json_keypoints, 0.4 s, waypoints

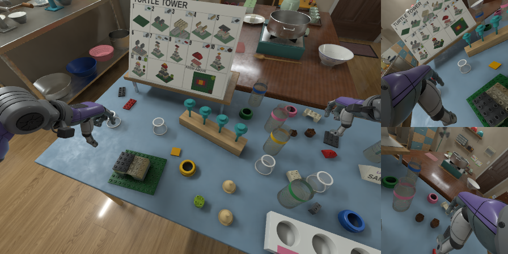R 511 -455 877, 0 1 -100, 97 -23 0, 37, tips 15 11 113, 15 83 114, 6 44 74, -10 40 66. L 472 269 888, 1 0 -100, -94 34 -1, 50, tips 15 -2 124, 15 -91 125, 6 -44 74, -10 -40 66. Base. Head 0 52. Camera 159 0 1313, 61 0 -79, 0 -100 0
{"right": {"points": [511.7, -456.2, 997.2, 483.7, -448.5, 877.3, 539.2, -461.7, 877.0], "thumb": [14.7, 11.2, 113.5], "index": [14.8, 82.8, 114.3], "middle": [6.4, 43.5, 74.4], "ring": [-10.0, 40.5, 65.8]}, "left": {"points": [471.4, 269.4, 1007.6, 438.9, 280.8, 887.4, 505.1, 257.2, 887.8], "thumb": [15.0, -2.1, 124.0], "index": [15.1, -91.0, 125.5], "middle": [6.2, -43.7, 74.0], "ring": [-10.0, -40.4, 65.7]}, "base": [0.0, 0.0, 0.000], "head": [0.001, 0.908]}

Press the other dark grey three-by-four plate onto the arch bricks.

{"right": {"points": [527.0, -548.1, 923.8, 502.9, -533.1, 803.8, 551.8, -562.5, 803.9], "thumb": [14.7, 11.1, 113.4], "middle": [6.4, 43.6, 73.7], "ring": [-10.0, 40.4, 65.9]}, "left": {"points": [471.5, 269.4, 1007.5, 439.1, 280.9, 887.4, 505.1, 257.3, 887.7], "thumb": [15.0, -1.9, 124.0], "index": [15.1, -91.8, 125.4], "middle": [6.2, -43.7, 74.1], "ring": [-10.0, -40.8, 65.6]}, "head": [-0.001, 0.906]}
